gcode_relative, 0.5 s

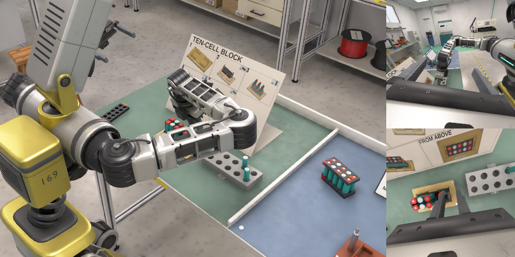R 454 -89 113, 32 -1 -95, -4 -100 0, 27. L 338 126 371, 3 -100 -7, -94 0 -33, 110. Base. Camera -387 -854 996, 58 53 -62, 68 -74 0

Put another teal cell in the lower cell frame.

T1 G91 G1 X15.2 Y-113.7 Z-5.8 A0.3 B-0.2 C0.1 S29.5
